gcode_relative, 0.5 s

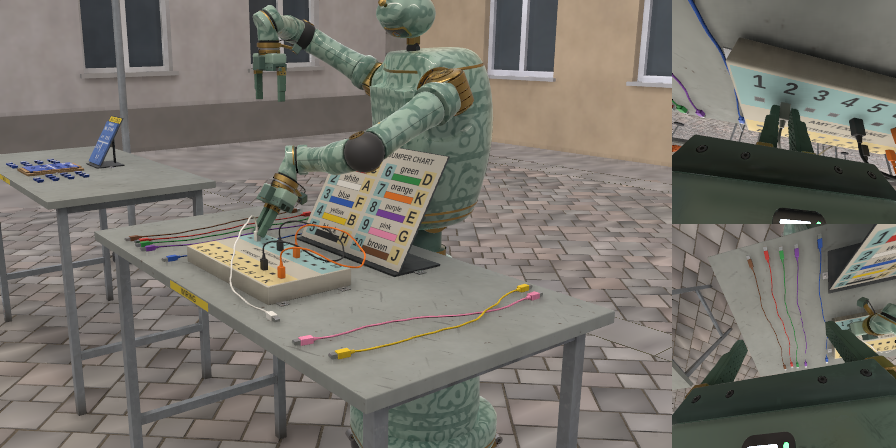R 414 -187 1234, 1 0 -100, -35 94 0, 110. L 515 131 917, 53 17 -83, -32 95 0, 14. Base. Camera 851 1950 1395, -28 -93 -24, -96 29 -1

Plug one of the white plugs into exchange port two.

T2 G91 G1 X0.4 Y-0.4 Z-5.2 A0.0 B0.0 C0.0 S0.0
